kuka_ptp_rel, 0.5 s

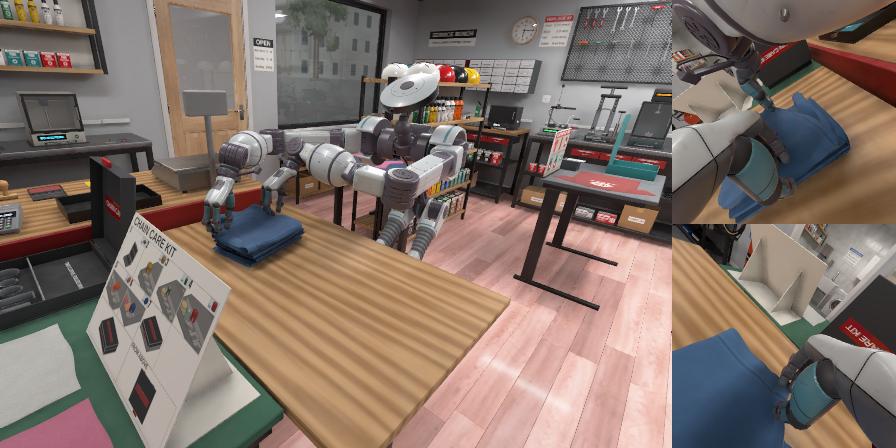R joints 124 44 -85 78 75 -58 22, 960 -246 84, 0 0 -100, 96 26 0, 25, tips 22 35 153, 30 80 155, 6 81 155. L joints 119 4 -82 97 45 -98 86, 722 -244 84, 3 0 -100, -100 -2 -3, 25, tips 21 -35 153, 30 -81 155, 6 -80 154. Torso joints 284. Base. Camera 1593 696 572, -74 -54 -39, -60 80 5

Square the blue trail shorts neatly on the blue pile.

R: PTP_REL {A1 -0.98, A2 0.12, A3 0.09, A4 -0.36, A5 -0.30, A6 0.81, A7 -0.40}
R: GRIP(25.2)
L: PTP_REL {A1 -0.51, A2 -0.04, A3 -0.33, A4 -0.15, A5 -0.50, A6 0.33, A7 0.08}
L: GRIP(25.4)
L: SET_index({index_x 0.9, index_y 0.2, index_z -0.1})
L: SET_middle({middle_x 0.6, middle_y -1.0, middle_z 0.0})
